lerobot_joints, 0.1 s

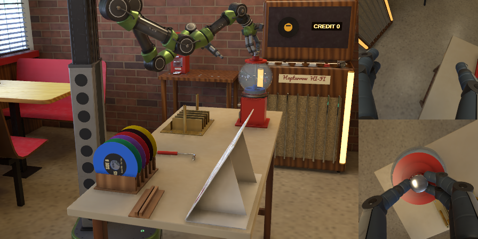R joints -25 55 68 5 -80 145, 760 66 388, 26 -21 -94, -59 -81 1, 18, tips 0 -19 145, 12 18 147, -12 16 146. L joints 44 22 104 62 -103 64, 599 504 311, 74 10 -67, 14 -99 0, 126, tips 0 74 145, 12 -72 147, -12 -72 147. Torso joints 688. Base. Camera 419 -2177 690, -3 96 -28, 100 2 -2
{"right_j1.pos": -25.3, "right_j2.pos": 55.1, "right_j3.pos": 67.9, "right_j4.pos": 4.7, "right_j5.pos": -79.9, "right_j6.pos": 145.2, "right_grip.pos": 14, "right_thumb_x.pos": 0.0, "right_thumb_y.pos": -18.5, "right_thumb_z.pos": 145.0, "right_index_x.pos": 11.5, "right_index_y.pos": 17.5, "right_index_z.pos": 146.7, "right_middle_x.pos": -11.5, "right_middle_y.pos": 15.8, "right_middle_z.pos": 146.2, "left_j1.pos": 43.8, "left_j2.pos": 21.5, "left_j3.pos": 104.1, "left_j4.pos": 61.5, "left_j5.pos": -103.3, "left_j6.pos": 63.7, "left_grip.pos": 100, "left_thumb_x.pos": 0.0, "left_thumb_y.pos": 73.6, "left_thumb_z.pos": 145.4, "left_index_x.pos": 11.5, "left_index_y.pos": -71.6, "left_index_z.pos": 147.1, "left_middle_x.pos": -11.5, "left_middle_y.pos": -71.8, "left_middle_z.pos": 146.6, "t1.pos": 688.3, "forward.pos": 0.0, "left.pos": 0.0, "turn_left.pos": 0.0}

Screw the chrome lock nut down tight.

{"right_j1.pos": -28.6, "right_j2.pos": 58.7, "right_j3.pos": 60.6, "right_j4.pos": -14.4, "right_j5.pos": -77.4, "right_j6.pos": 168.6, "right_grip.pos": 3, "right_thumb_x.pos": 0.0, "right_thumb_y.pos": 5.1, "right_thumb_z.pos": 134.3, "right_index_x.pos": 11.5, "right_index_y.pos": -1.1, "right_index_z.pos": 139.7, "right_middle_x.pos": -11.5, "right_middle_y.pos": -1.5, "right_middle_z.pos": 139.4, "left_j1.pos": 43.8, "left_j2.pos": 21.4, "left_j3.pos": 104.2, "left_j4.pos": 61.5, "left_j5.pos": -103.3, "left_j6.pos": 63.8, "left_grip.pos": 100, "left_thumb_x.pos": 0.0, "left_thumb_y.pos": 73.5, "left_thumb_z.pos": 145.4, "left_index_x.pos": 11.5, "left_index_y.pos": -71.6, "left_index_z.pos": 147.1, "left_middle_x.pos": -11.5, "left_middle_y.pos": -71.9, "left_middle_z.pos": 146.6, "t1.pos": 688.3, "forward.pos": 0.0, "left.pos": -0.2, "turn_left.pos": 0.0}
